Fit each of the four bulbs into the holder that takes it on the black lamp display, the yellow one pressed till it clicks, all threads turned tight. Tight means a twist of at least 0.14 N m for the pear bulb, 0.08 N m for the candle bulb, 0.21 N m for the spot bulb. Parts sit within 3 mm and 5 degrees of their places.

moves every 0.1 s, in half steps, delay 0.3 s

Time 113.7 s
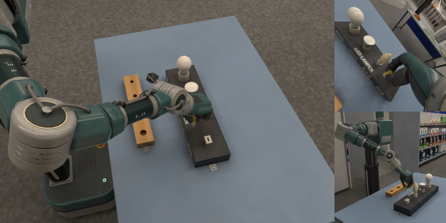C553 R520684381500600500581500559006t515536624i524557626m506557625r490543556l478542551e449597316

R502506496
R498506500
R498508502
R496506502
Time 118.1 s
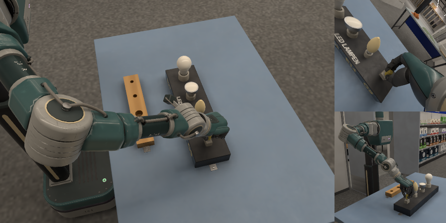C553 R532694371502600500581498559006t514536624i524557626m506558625r490543556l478542551e453602320

R496488504
R496488504
hold
hold
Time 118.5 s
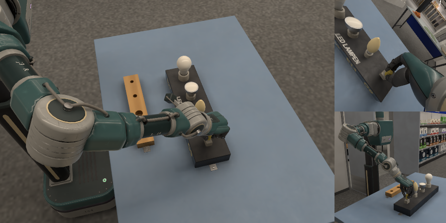C553 R532694371500600500581500559006t514536624i524557626m505558625r490543556l478542551e453601320

Rt501510497i499494498m500495498
R496488504t500499500i500499500m500499500
Ri500501500m500501500
R496490504t500499500i500502500m500502500
R496484502t500499499i499502499m500502499
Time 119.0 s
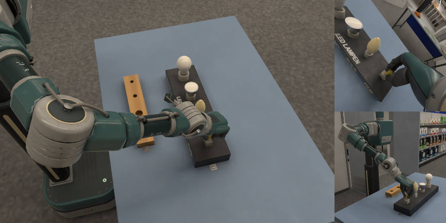C553 R532693371500600500581500559006t514536624i524558626m505558625r490543556l478542551e453601319

R496466502t500498500i499503500m500503500
R490430501t501491500i500509500m500508500r500498504l501498502
R480400499t501486501i500513500m501513500r500499503l500499503
R456390493t501485501i500515500m501514500r500498507l501498506e441474462
